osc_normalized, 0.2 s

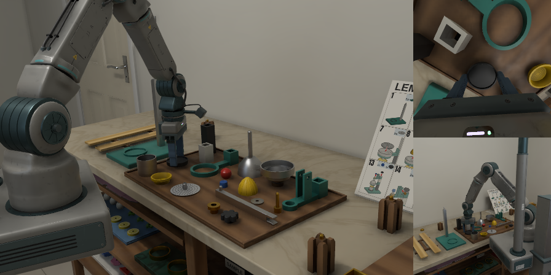R 438 290 32, 0 0 -100, -55 -83 0, 66. Camera 77 -929 486, 34 89 -30, 93 -37 -6

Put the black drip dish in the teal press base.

[-0.061, 0.093, 0.099, 0.000, 0.001, 0.133, -0.09]
